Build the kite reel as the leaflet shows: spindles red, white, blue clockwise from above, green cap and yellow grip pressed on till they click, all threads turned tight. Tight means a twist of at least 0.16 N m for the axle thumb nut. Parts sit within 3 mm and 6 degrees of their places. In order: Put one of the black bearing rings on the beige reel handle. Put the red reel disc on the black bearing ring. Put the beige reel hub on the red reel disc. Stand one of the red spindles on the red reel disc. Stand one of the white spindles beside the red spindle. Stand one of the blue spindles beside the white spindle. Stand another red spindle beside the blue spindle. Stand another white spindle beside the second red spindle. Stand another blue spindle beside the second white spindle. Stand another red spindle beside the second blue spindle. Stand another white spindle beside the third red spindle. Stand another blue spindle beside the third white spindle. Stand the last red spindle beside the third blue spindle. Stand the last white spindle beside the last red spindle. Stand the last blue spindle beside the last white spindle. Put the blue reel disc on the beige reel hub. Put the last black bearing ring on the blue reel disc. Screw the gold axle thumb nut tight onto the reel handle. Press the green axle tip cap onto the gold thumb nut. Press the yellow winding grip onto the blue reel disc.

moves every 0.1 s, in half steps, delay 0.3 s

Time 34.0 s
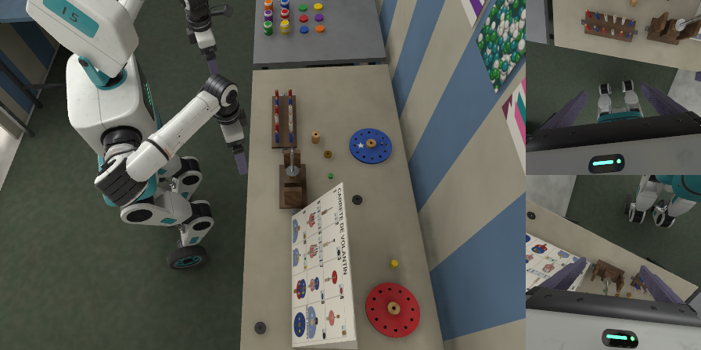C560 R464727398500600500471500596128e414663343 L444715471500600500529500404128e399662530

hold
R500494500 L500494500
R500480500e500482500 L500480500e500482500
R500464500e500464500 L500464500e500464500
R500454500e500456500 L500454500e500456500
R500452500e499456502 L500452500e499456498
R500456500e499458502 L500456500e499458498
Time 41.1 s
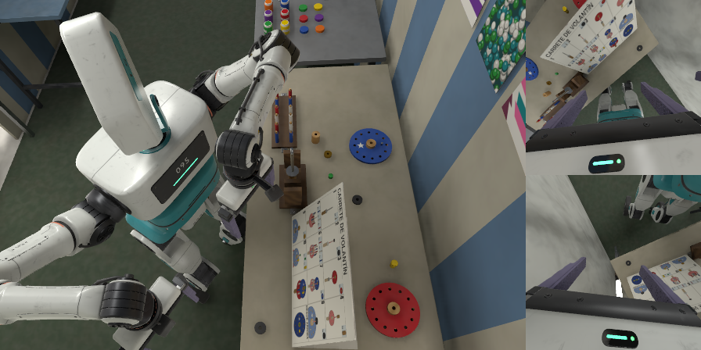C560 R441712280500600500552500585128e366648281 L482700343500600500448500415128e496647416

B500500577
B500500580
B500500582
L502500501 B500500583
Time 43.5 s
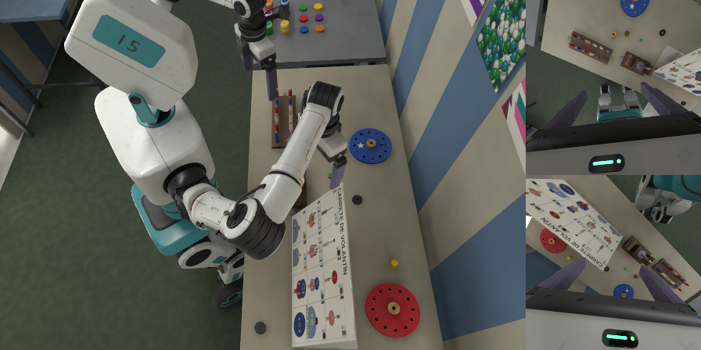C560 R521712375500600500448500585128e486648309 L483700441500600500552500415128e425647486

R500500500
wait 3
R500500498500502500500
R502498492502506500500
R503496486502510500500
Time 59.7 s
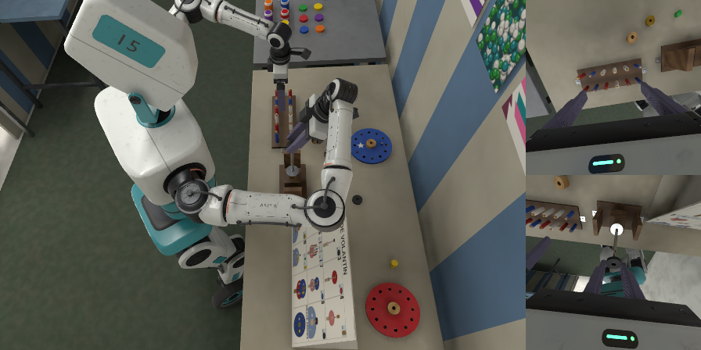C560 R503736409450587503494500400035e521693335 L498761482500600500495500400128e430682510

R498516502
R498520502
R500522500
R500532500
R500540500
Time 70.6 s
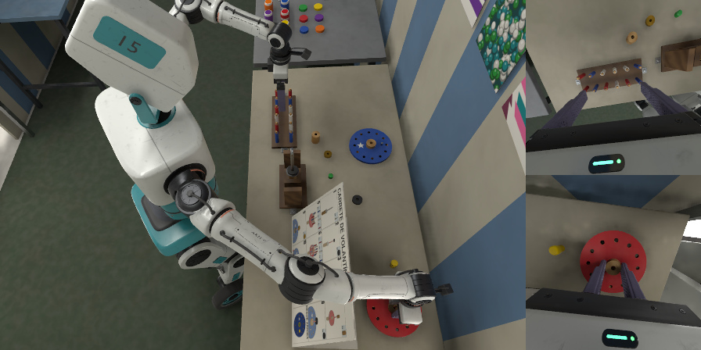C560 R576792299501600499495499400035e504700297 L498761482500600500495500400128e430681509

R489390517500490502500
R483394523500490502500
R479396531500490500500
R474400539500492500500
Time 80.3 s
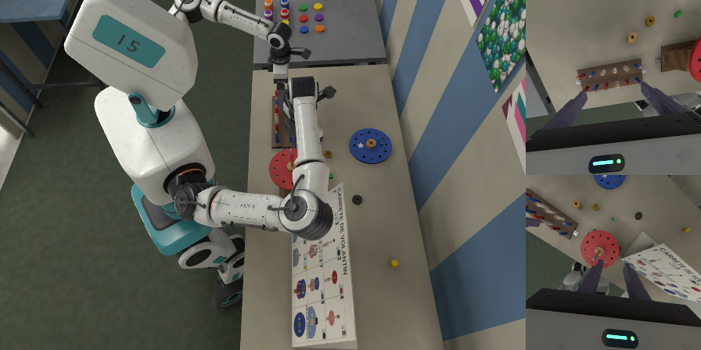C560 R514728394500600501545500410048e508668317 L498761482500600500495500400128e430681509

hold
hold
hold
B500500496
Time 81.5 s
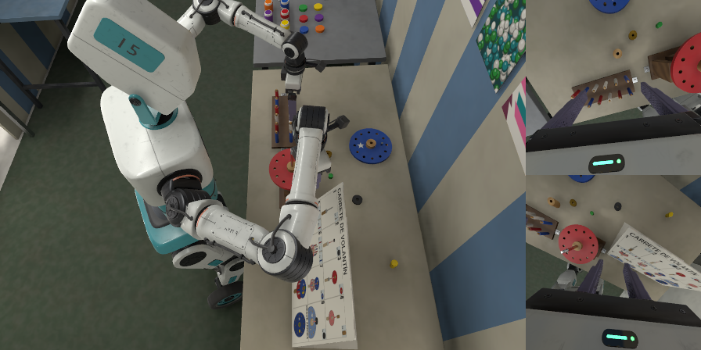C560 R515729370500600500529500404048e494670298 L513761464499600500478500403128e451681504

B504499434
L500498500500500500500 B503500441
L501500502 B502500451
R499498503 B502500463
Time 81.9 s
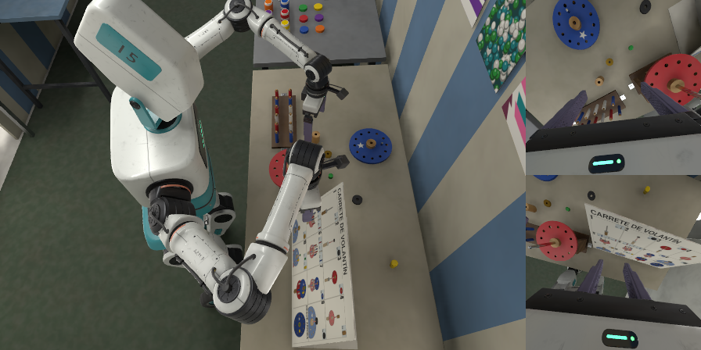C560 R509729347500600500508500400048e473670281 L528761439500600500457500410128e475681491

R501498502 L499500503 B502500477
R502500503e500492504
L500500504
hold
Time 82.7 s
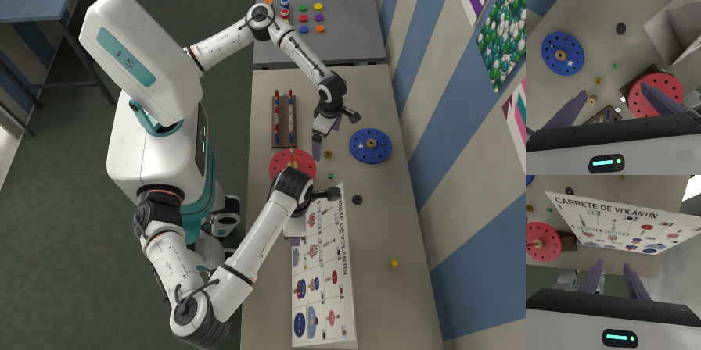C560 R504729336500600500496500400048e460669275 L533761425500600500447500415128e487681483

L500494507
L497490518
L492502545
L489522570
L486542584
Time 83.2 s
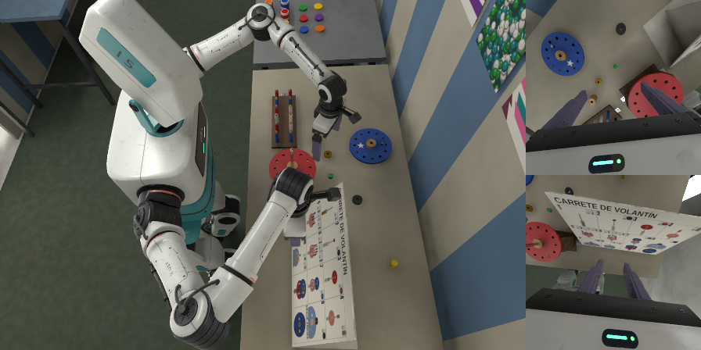C560 R504729335500600500496500400048e460669275 L533760426500600500447500415128e486681485

L488554587500502500460e468522559
L488566583500502500460e470524551
L488572576500500500460
L491578562
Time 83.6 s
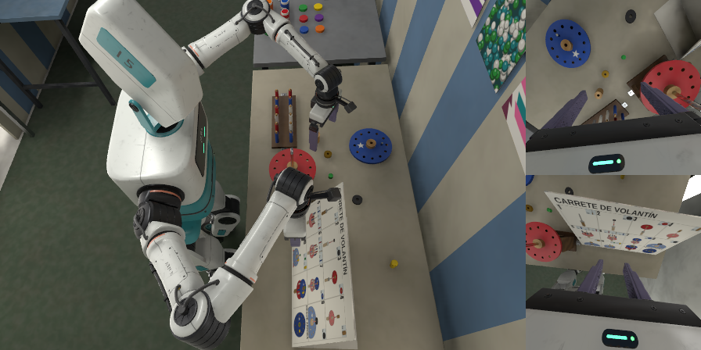C560 R504729336500600500496500400048e460669275 L531766442500600500446500416128e480685498

L494576544
L496560524502500499460
L498538508502500499464
L501516502
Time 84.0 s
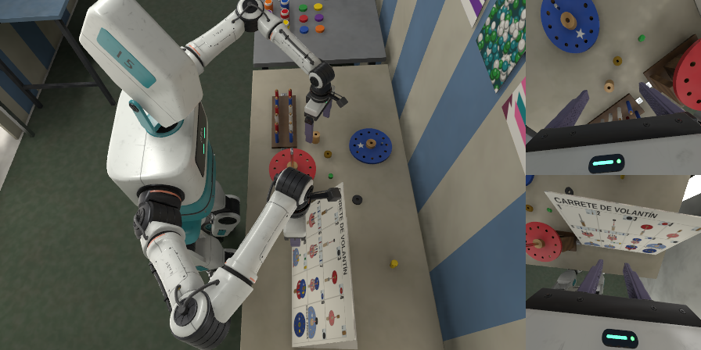C560 R504729336500600500496500400048e460669275 L529782457500600500446500416098e476693505

L500504500
hold
hold
hold
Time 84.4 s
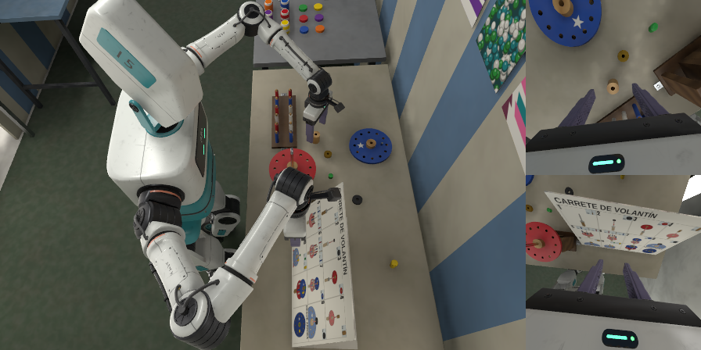C560 R504729335500600500496500400048e460669275 L529789459500600500446500416088e476695505

hold
hold
hold
L501512502
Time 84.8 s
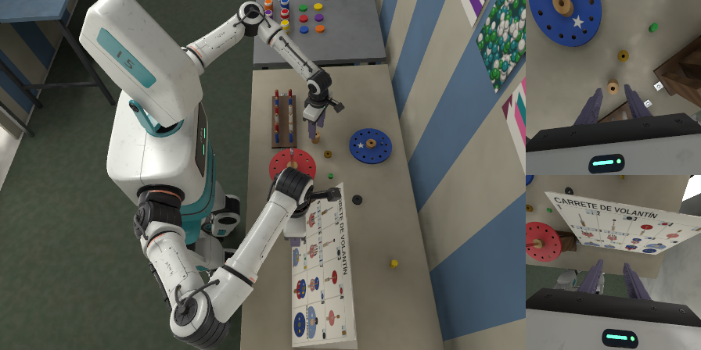C560 R504729335500600500496500400048e460669275 L528789459500600500446500416052e476695505

L501524502498502501500
L501534502e506508494
L501536502500500500500e506512494
L500530500e506512494
L500518500
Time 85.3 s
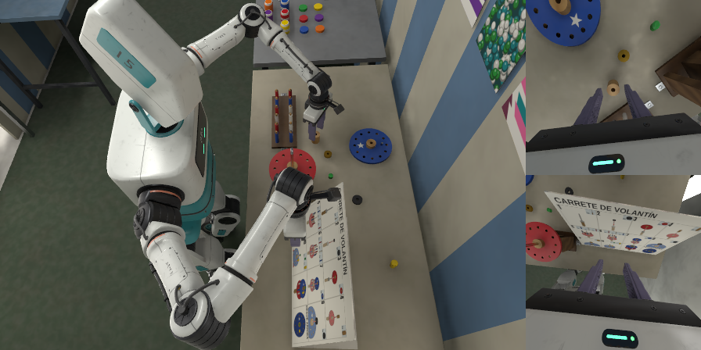C560 R504729336500600500496500400048e460669275 L529794459500600500445499416052e477697505

L500506500
hold
hold
L500500500500500500470
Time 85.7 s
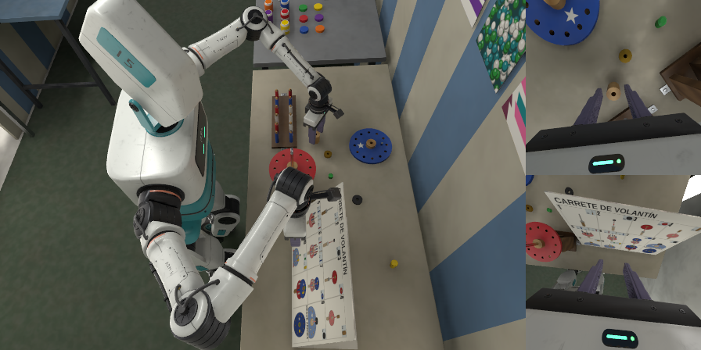C560 R504729335500600500496500400048e460669275 L529798459500600500445500416052e477699504

hold
hold
hold
hold
hold
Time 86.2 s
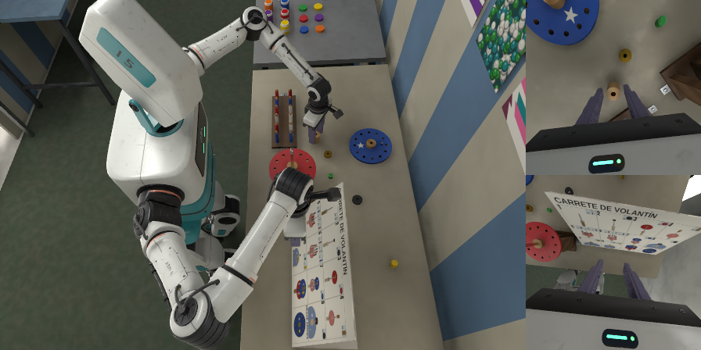C560 R504729335500600500496500400048e460669275 L529798459500600500445500416031e477699504

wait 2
L500486500
L500470500
L500442496
L495418489
L489404479e490454504
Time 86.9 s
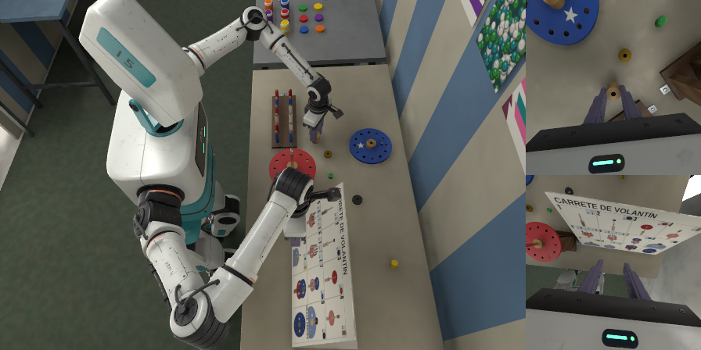C560 R504729335500600500496500400048e460669275 L529796459500600500445500416031e477697504

L484402470e493450497
L480404460e496450490
L478406453
L475410445
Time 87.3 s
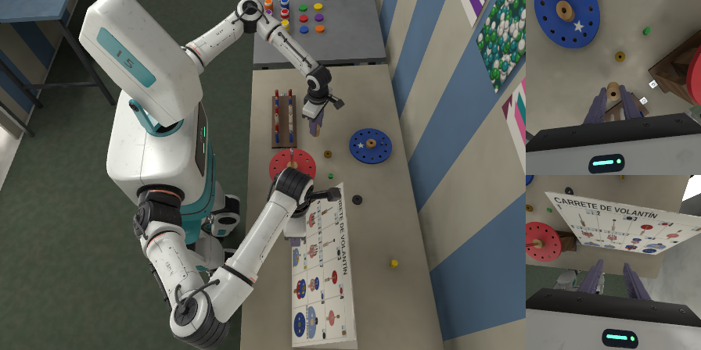C560 R504729335500600500496500400048e460669275 L527778456500600500445500416031e474688506

L472416440
L469420435
L469424430
L467428427e510454459
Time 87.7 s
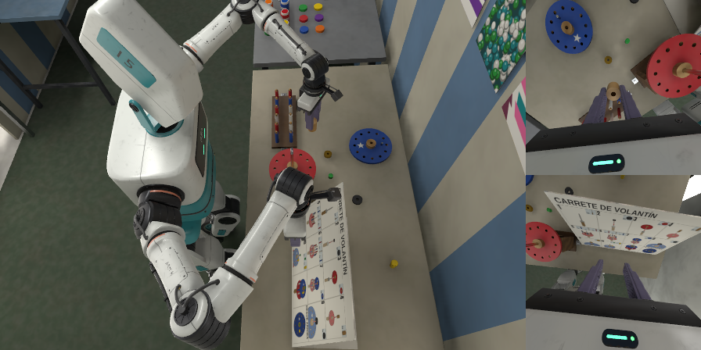C560 R504729335500600500496500400048e460669275 L522758445500600500445500416031e475679502

L465432425e508452453
L463438422
L461444418
L464456423
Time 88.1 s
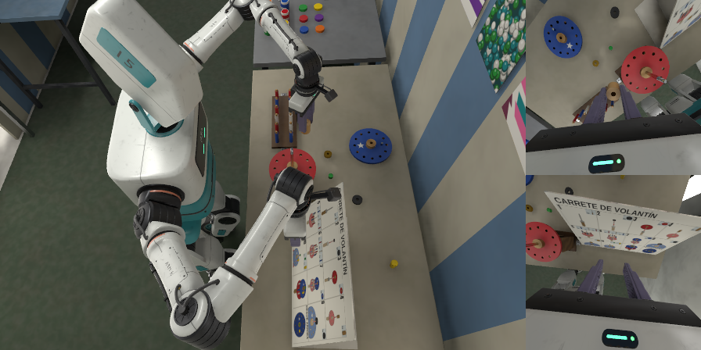C560 R504729335500600500496500400048e460669275 L514741430500600500445500416031e477669493

L469472435
L480492456
L491508477
hold
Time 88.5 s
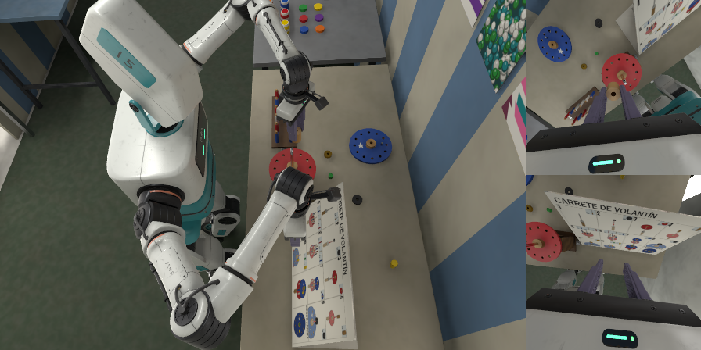C560 R504729335500600500496500400048e460669275 L506730413500600501445500416031e479663481

L500504500
hold
hold
hold
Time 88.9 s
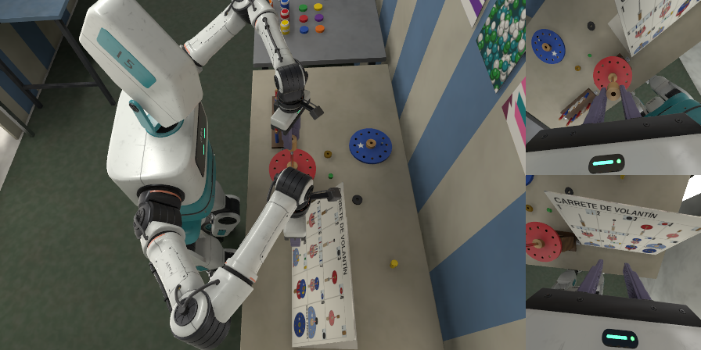C560 R504729336500600500496500400048e460669275 L504731409500600500445500416031e480663480

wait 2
L501506502
L502514503e498498501
L502518503
L500522500
L500532500
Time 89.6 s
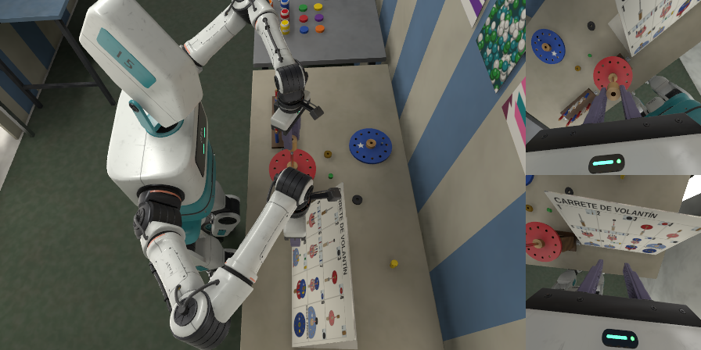C560 R504729335500600500496500400048e460669275 L504733409500600500445500416031e480663480

L500540500
L500536500
L500526500
L500514500
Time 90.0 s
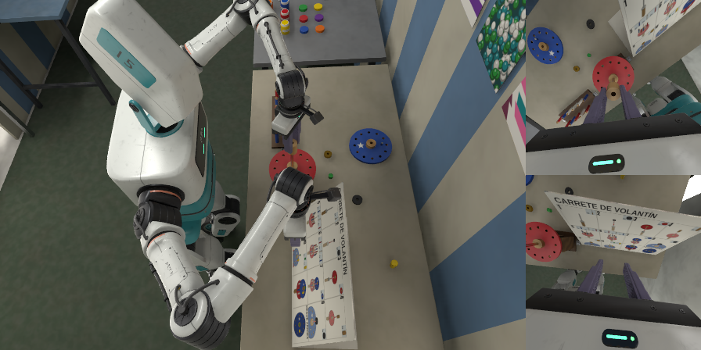C560 R504729335500600500496500400048e460669275 L505739409500600500445500416031e481665480

hold
hold
L500508500
L500520500
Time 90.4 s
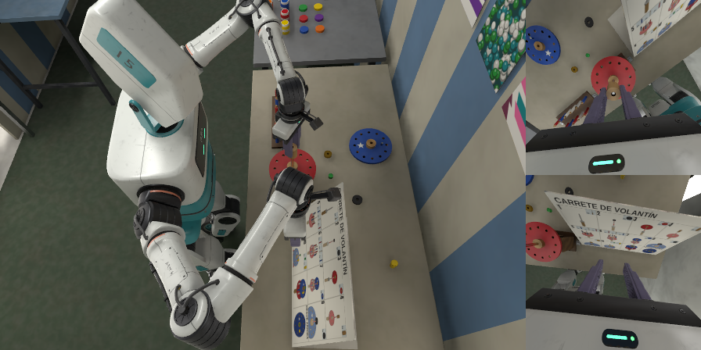C560 R504729335500600500496500400048e460669275 L504743409500600500445500416031e482667480

L500542500
L502556499e511518495
L500560500
L500552500
L500538500
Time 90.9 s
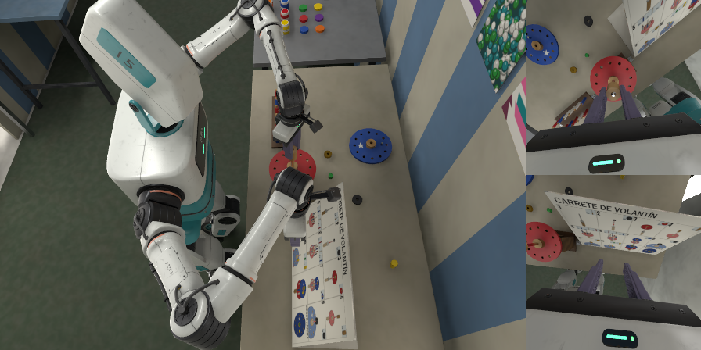C560 R504729335500600500496500400048e460669275 L504750409500600500446500416031e484670480

L500522500
L500510500
hold
hold
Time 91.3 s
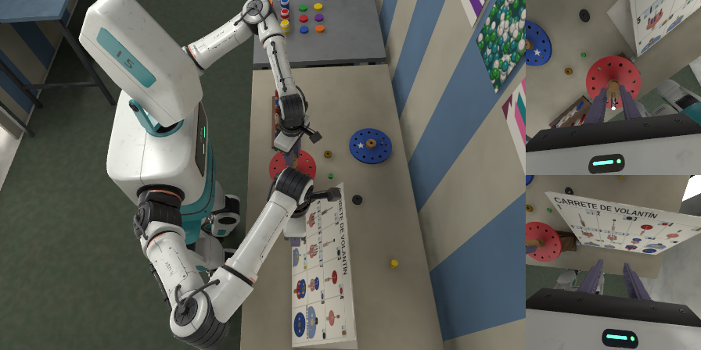C560 R504729335500600500496500400048e460669275 L505759409500600500445500416031e486674479

hold
L500500500500500500513
hold
hold
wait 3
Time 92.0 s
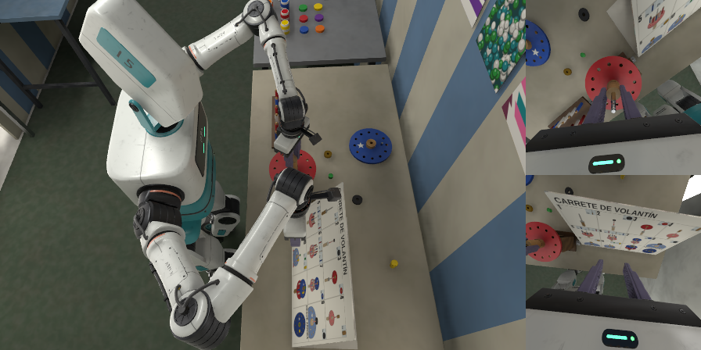C560 R504729335500600500496500400048e460669275 L505760409500600500445500416031e486674479

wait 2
L500486500
L500470500
L500444500
L501422502e482462504
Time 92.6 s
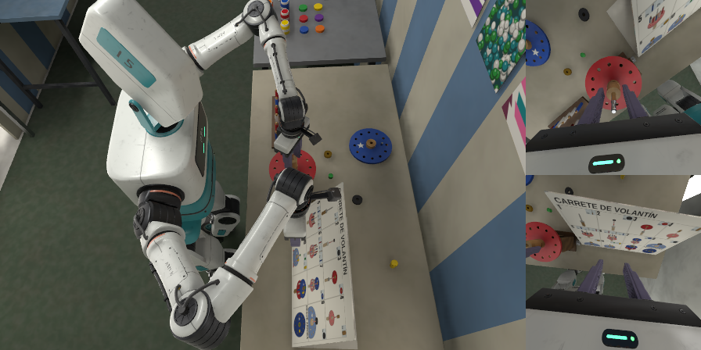C560 R504729335500600500496500400048e460669275 L505760409500600500445500416044e485674480

L497410511e476458510
L493410523e470464521
L488436542
L485468563
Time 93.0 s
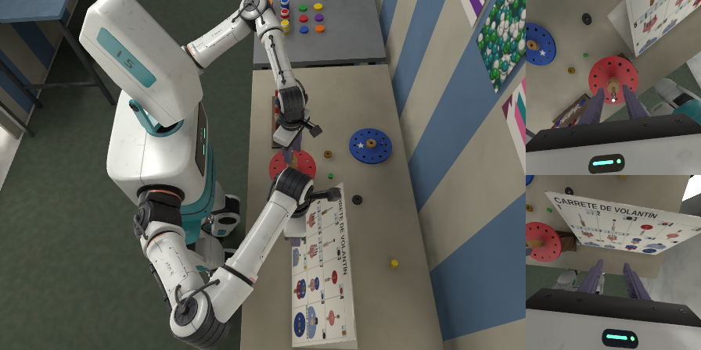C560 R504729335500600500496500400048e460669275 L505746410500600500445500416044e482667481

L481504580
L479532588500500500481
L478552586e459530575
L479562584
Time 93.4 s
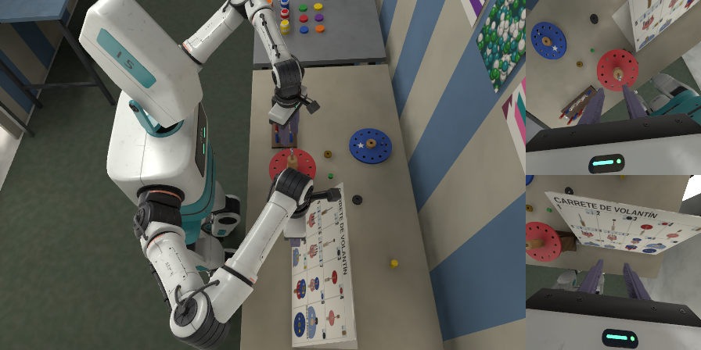C560 R504729335500600500496500400048e460669275 L502735420500600499445500416044e474665493

L480566578
L482572577
L484574573
L483574572
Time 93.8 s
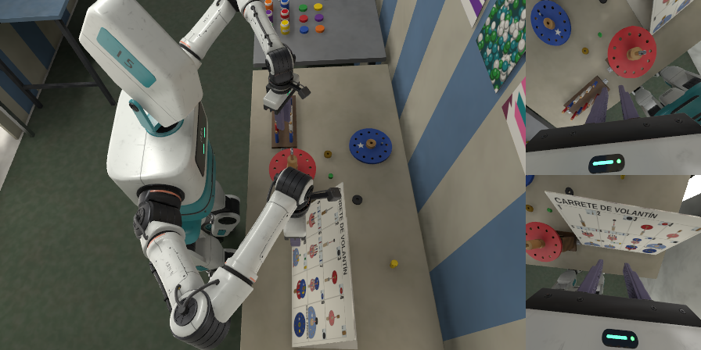C560 R504729335500600500496500400048e460669275 L497746439500600499445499416025e465674510

L483576567e454540540
L483578564
L486576561502500499500
L488570552
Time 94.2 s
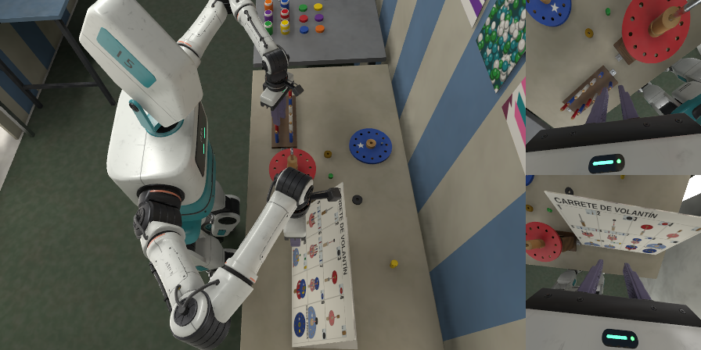C560 R504729335500600500496500400048e460669275 L494763455500600499445499416025e455685521

L492552533
L496532517
L499514506
L500504500
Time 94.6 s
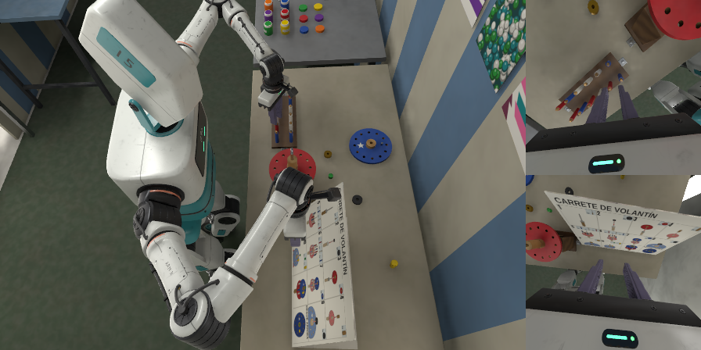C560 R504729336500600500496500400048e460669275 L491779467500600499445500416025e447692526

hold
hold
hold
L503510501
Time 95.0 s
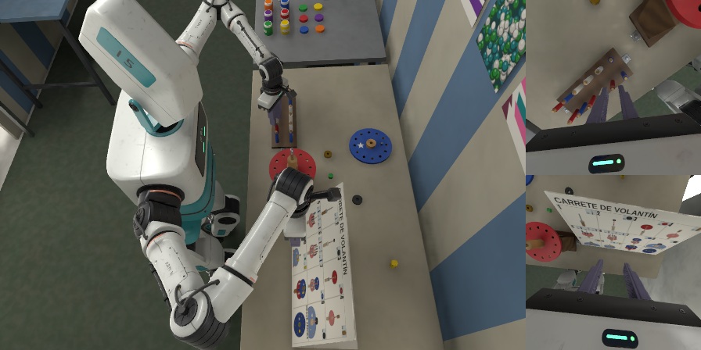C560 R504729335500600500496500400048e460669275 L491782468500600500445500416025e447693526

L506522501
L503532501
L500538500
L500530500
L500518500
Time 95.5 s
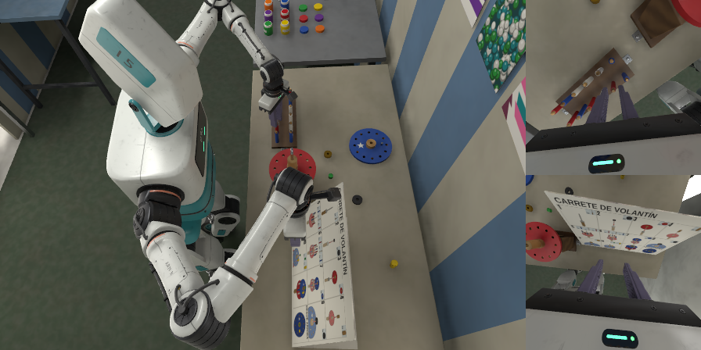C560 R504729335500600500496500400048e460669275 L491786468500600500446500416025e448694526

L500508500
hold
hold
L500500500500500500483
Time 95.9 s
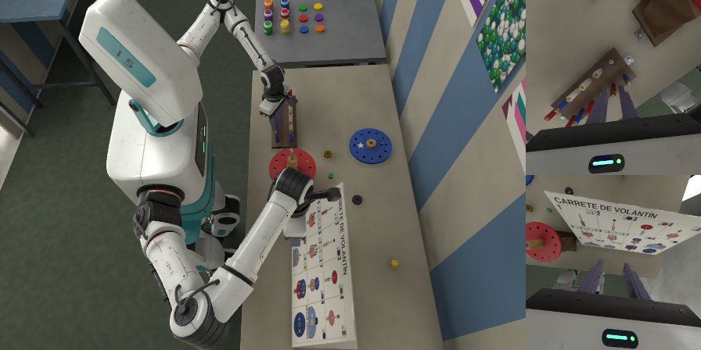C560 R504729335500600500496500400048e460669275 L491791468500600500445500416025e450696525

hold
hold
hold
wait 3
L500500500500500500495
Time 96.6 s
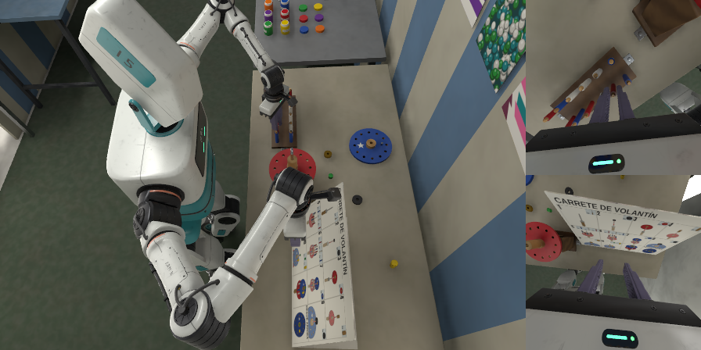C560 R504729335500600500496500400048e460669275 L491791468500600500445500416013e450696525

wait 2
L500486500e501490497
L500468500500498500500
L501440497500494500500
L501416494501492502500
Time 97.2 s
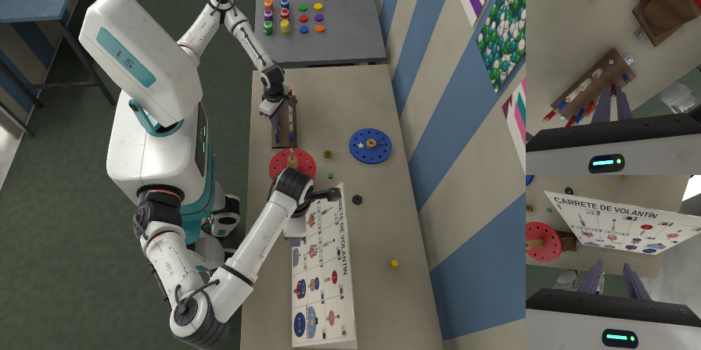C560 R504729335500600500496500400048e460669275 L491790468500600500445500416013e450695525

L502402487501490502500
L504396479501488502500e503460493
L504396469500488500500e514452484
L506398461501488502500
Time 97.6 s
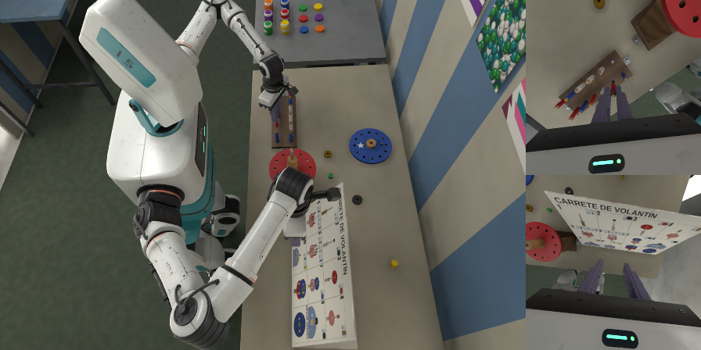C560 R504729335500600500496500400048e460669275 L492773467501600500450500413013e447690526

L510402452499486503500
L512406443498486501500
L512412436500488500500e538440455
L513416429500488500500e540438447
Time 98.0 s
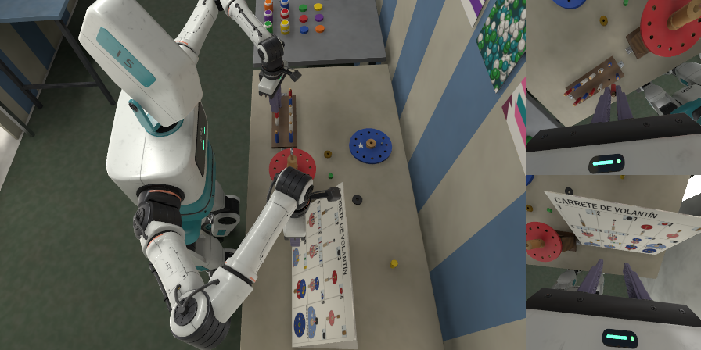C560 R504729335500600500496500400048e460669275 L493750459500600500459500409013e451680521

L514424423498488501500e542442439
L517432417498488501500
L517440410500486500500
L517450405500486500500
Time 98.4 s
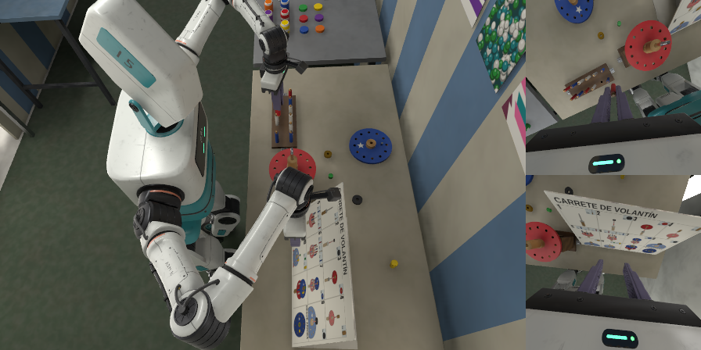C560 R504729335500600500496500400048e460669275 L496732444500600501468500405013e460667510

L518462400499488498500e536460414
L520476396497488499500e533466409
L520496396497488499500e535480408
L520518399499488498500e537494411
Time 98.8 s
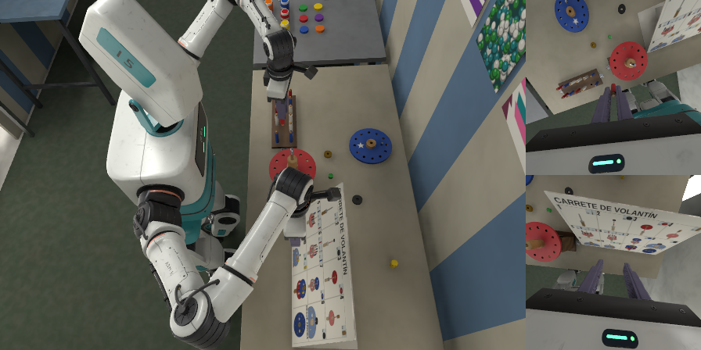C560 R504729335500600499496499400048e460669275 L499720423500600501478501402013e470657491

L517548410499488498500e534508422
L516574427497488499500e532520438
L511594453497488499500e530530461
L507604477499488498500e528534480
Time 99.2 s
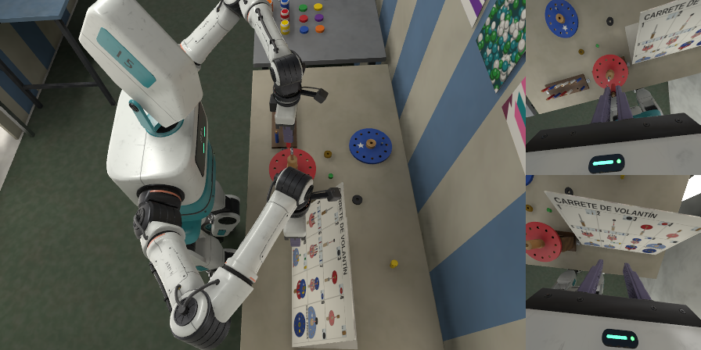C560 R504729335500600500496500400048e460669275 L503724401499600501487501401013e477655471

L503604493e525536491
L500596500e521534496
L500570500
L500542500
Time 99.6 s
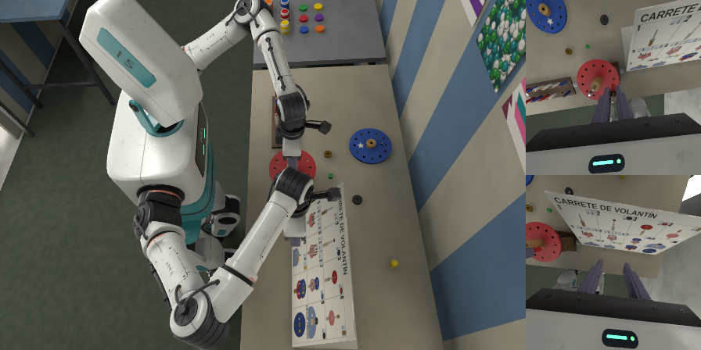C560 R504729335500600500496500400048e460669275 L504745394500600501495501400013e483662464

L498520501
hold
hold
hold
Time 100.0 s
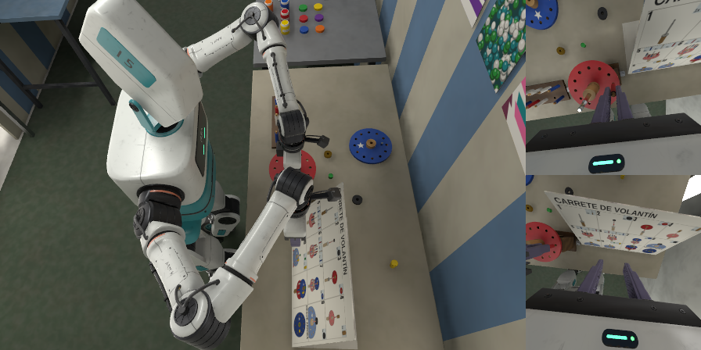C560 R504729335500600500496500400048e460669275 L504756394500600500495500400013e486666463

hold
L501500502
L501504502
L500506500
L500508500
L500508500
L500510500
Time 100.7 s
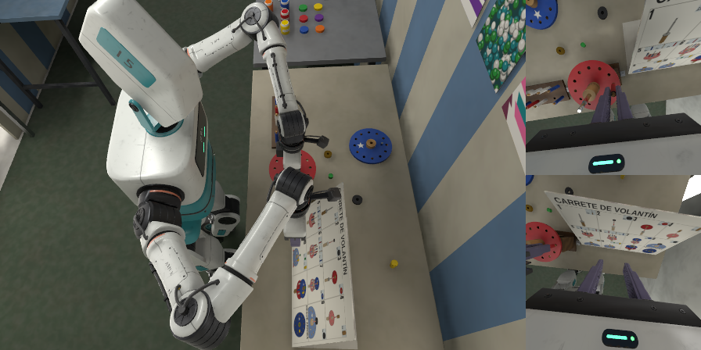C560 R504729335500600500496500400048e460669275 L504757394500600500495500400013e486666463

L500510500
L500508500
L500506500
hold
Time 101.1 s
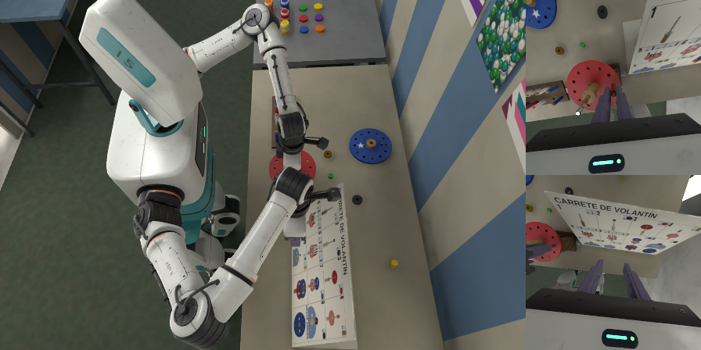C560 R504729335500600500496500400048e460669275 L504758394500600501495501400013e487667463

hold
hold
L500498500500500500512
hold
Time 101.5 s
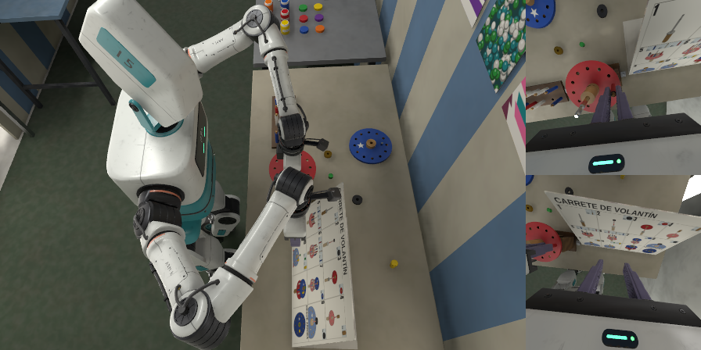C560 R504729335500600500496500400048e460669275 L504759394500600501495501400013e487668463

L500500500
hold
hold
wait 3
L500488500
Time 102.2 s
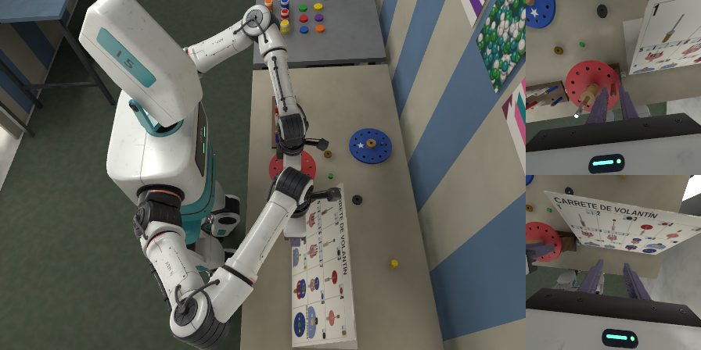C560 R504729335500600500496500400048e460669275 L504759394500600500495500400025e487668463

L500470500
L500446500
L500426504500504500500e480466513
L500412519500510500500e474462523
L499412536500514500500e472468538
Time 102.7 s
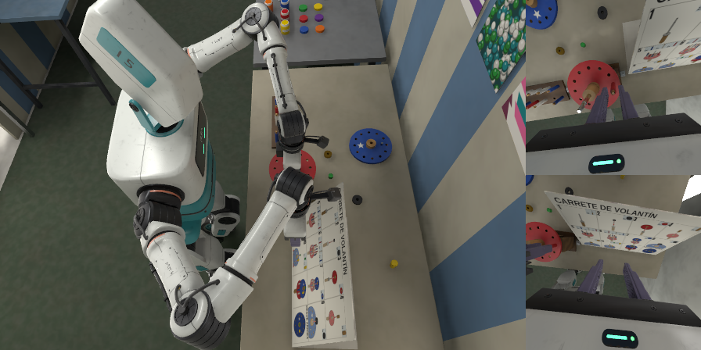C560 R504729335500600500496500400048e460669275 L504753394500600500495500400025e485665464

L500434561500514500500
L499460583501514502500
L498490595501514502500
L498512600500514500500e471518586
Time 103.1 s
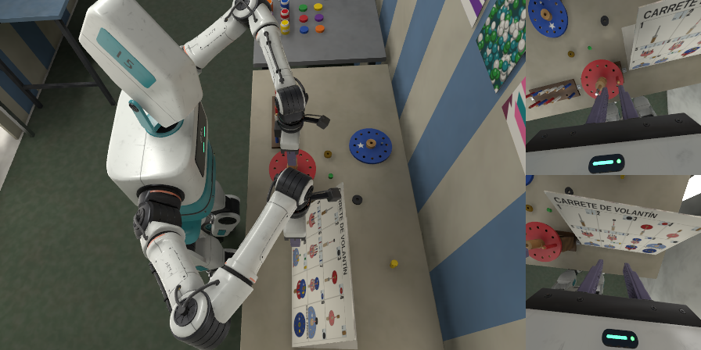C560 R504729335500600500496500400048e460669275 L504735402501600500486500401025e480659473

L500530599500514500500e469524583
L499540594501514502500e469530575
L499550590501514502500
L498554588503514501500
